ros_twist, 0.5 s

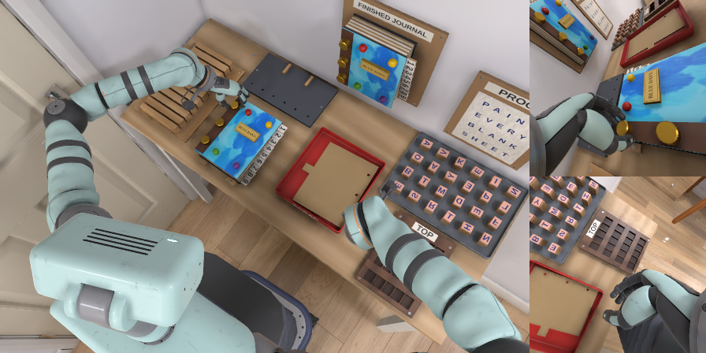R 393 -160 162, 29 64 -71, -28 -65 -71, 20, tips 13 23 104, 20 56 105, 5 56 105. L 550 277 63, -1 2 -100, -63 78 2, 25, tips 14 -21 104, 21 -58 105, 4 -59 105. Base. Camera 163 -223 1029, 24 29 -92, 54 -83 -12

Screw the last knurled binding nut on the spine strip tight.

right_twist: {linear: {x: 0.000, y: 0.000, z: 0.000}, angular: {x: 0.00, y: 0.00, z: 0.00}}
right_gripper: {position: 0.020}
right_thumb: {thumb_x: 0.000, thumb_y: 0.000, thumb_z: 0.000}
right_index: {index_x: 0.000, index_y: 0.000, index_z: 0.000}
right_middle: {middle_x: 0.000, middle_y: 0.000, middle_z: 0.000}
left_twist: {linear: {x: -0.001, y: -0.003, z: 0.000}, angular: {x: 0.00, y: 0.00, z: 1.96}}
left_gripper: {position: 0.026}
left_thumb: {thumb_x: 0.000, thumb_y: 0.000, thumb_z: 0.000}
left_index: {index_x: -0.002, index_y: -0.002, index_z: 0.000}
left_middle: {middle_x: 0.002, middle_y: 0.001, middle_z: 0.000}
cmd_vel: {linear: {x: 0.000, y: 0.000}, angular: {z: 0.000}}
